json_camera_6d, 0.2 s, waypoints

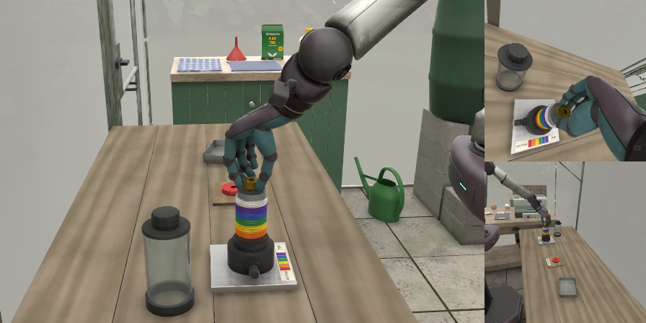R 12 30 882, 1 94 34, -89 -15 43, 20, tips 17 27 124, 21 63 125, 3 63 126, -13 57 122, -27 59 110. Base. Camera 499, 0 -94 -35
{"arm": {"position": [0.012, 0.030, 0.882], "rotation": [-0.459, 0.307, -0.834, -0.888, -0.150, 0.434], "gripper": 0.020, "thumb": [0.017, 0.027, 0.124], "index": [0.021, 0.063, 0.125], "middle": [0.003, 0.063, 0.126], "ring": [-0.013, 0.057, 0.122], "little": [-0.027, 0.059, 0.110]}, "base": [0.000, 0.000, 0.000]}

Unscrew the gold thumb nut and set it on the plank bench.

{"arm": {"position": [0.015, 0.030, 0.883], "rotation": [-0.035, 0.343, -0.939, -0.999, -0.010, 0.033], "gripper": 0.006, "thumb": [0.014, 0.038, 0.121], "index": [0.021, 0.056, 0.123], "middle": [0.004, 0.058, 0.124], "ring": [-0.013, 0.058, 0.122], "little": [-0.027, 0.059, 0.110]}, "base": [0.000, 0.000, 0.000]}
